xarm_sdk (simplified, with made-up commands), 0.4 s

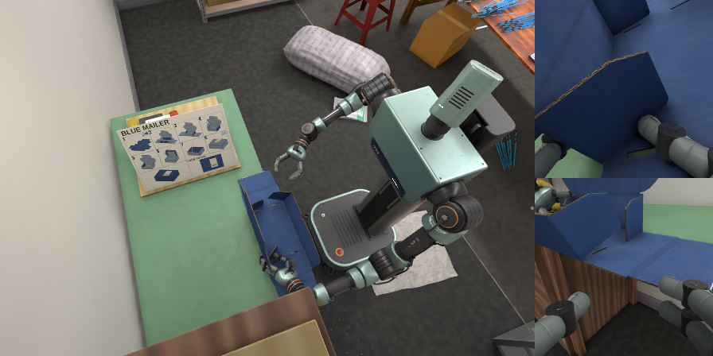R 396 -230 774, 75 62 -21, 64 -77 0, 57, tips 0 -37 145, 12 36 147, -12 37 147. L 577 103 783, 23 -87 -44, -87 2 -49, 45, tips 0 20 141, 12 -48 146, -12 -37 146. Base. Camera 695 320 2038, -16 -40 -90, -94 33 2
right.set_servo_cartesian([395.5, -229.9, 774.5, 178.8, -77.7, 40.7])
right.set_gripper_position(383)
right.move_thumb(0.0, -37.2, 145.0)
right.move_index(11.5, 36.4, 146.7)
right.move_middle(-11.5, 37.1, 146.9)
left.set_servo_cartesian([576.8, 103.0, 783.2, -131.8, -48.6, -131.5])
left.set_gripper_position(306)
left.move_thumb(0.0, 20.1, 141.0)
left.move_index(11.5, -47.7, 145.9)
left.move_middle(-11.5, -37.0, 146.3)
base.move(0.0, 0.0, 0.0)

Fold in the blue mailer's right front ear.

right.set_servo_cartesian([403.5, -221.8, 731.0, 179.8, -81.0, 33.2])
right.set_gripper_position(382)
right.move_thumb(0.0, -37.0, 144.7)
right.move_index(11.5, 36.4, 146.4)
right.move_middle(-11.5, 36.8, 146.9)
left.set_servo_cartesian([573.0, 104.7, 768.7, -132.5, -47.8, -131.2])
left.set_gripper_position(408)
left.move_thumb(0.0, 37.8, 145.5)
left.move_index(11.5, -43.5, 146.2)
left.move_middle(-11.5, -36.5, 146.1)
base.move(-0.1, 0.0, 0.0)
